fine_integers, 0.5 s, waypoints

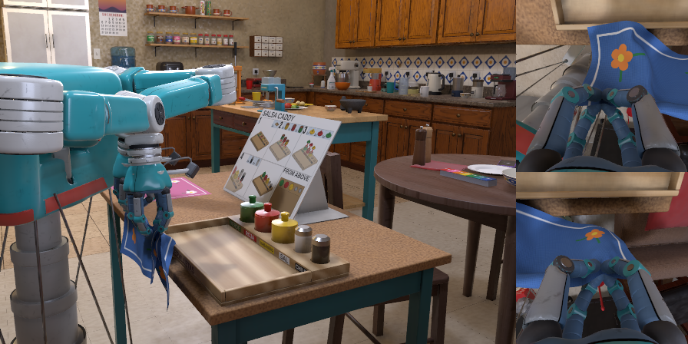R 366 -143 884, 11 -10 -99, -6 -99 10, 5, tips 0 -12 120, 8 0 121, 0 7 121, -5 0 119. L 262 -23 886, -11 12 -99, 99 -5 -12, 3, tips 0 9 120, 9 0 120, 0 -8 120, -6 0 119. Base. Camera 762 -906 1183, -24 95 -21, 97 25 1
36558,-14312,88432,30337,-801,1717,540,0,-1173,11995,775,0,12112,0,707,12134,-465,0,11896,26231,-2329,88643,-21582,-20442,-27,309,0,884,12011,876,0,12011,0,-766,12027,-606,0,11889,0,0,0

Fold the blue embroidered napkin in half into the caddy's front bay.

38433,-12684,86164,30338,-574,1668,0,0,223,11152,-1873,0,10094,0,-1947,10098,1597,0,10343,27831,-833,86415,-21449,-20618,9,0,0,-617,10966,-1513,0,10215,0,1589,10232,1396,0,10386,-1,-1,3
